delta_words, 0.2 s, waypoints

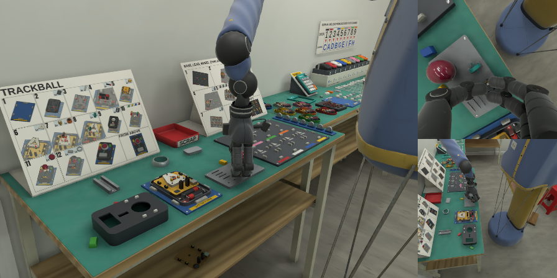R 98 467 884, 1 100 0, 13 0 -99, 0, tips 0 -12 159, 15 11 161, -15 9 159. Camera 483, 1 38 92, 100 -3 0

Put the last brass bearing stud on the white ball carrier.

R left 7 up 11 near 1 cw 3t500502499i500498499m500500500
